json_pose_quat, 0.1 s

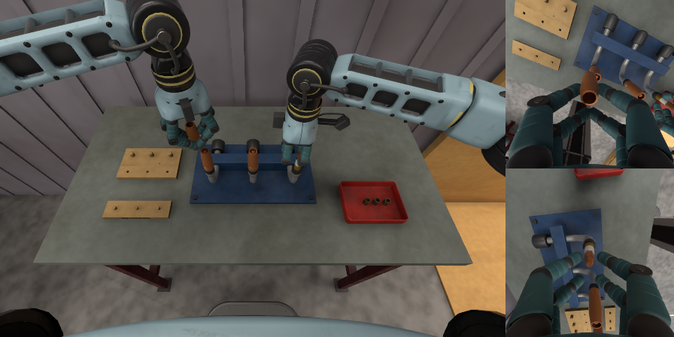R 458 -92 182, 0 0 -100, -100 9 0, 18, tips 19 -17 131, 19 18 131, -19 16 131, -19 -16 130. L 438 117 264, 0 0 -100, 38 -92 0, 16, tips 19 15 131, 19 -17 130, -19 -5 127, -19 5 127. Base. Head 0 57. Camera 125 1 633, 55 0 -84, 0 -100 0
{"right": {"position": [0.458, -0.092, 0.182], "rotation": [0.002, 0.675, -0.738, -0.001], "gripper": 0.018, "thumb": [0.019, -0.017, 0.131], "index": [0.019, 0.018, 0.131], "middle": [-0.019, 0.016, 0.131], "ring": [-0.019, -0.016, 0.130]}, "left": {"position": [0.438, 0.117, 0.264], "rotation": [0.002, 0.981, 0.195, -0.002], "gripper": 0.016, "thumb": [0.019, 0.015, 0.131], "index": [0.019, -0.017, 0.130], "middle": [-0.019, -0.005, 0.127], "ring": [-0.019, 0.005, 0.127]}, "base": [0.000, 0.000, 0.000], "head": [0.003, 0.990]}

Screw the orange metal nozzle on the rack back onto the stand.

{"right": {"position": [0.446, -0.094, 0.182], "rotation": [0.003, 0.880, -0.474, -0.001], "gripper": 0.019, "middle": [-0.019, 0.018, 0.131], "ring": [-0.019, -0.017, 0.131]}, "left": {"gripper": 0.001, "thumb": [0.019, -0.014, 0.115], "index": [0.018, 0.029, 0.094], "middle": [-0.019, 0.026, 0.102], "ring": [-0.019, -0.026, 0.102]}}
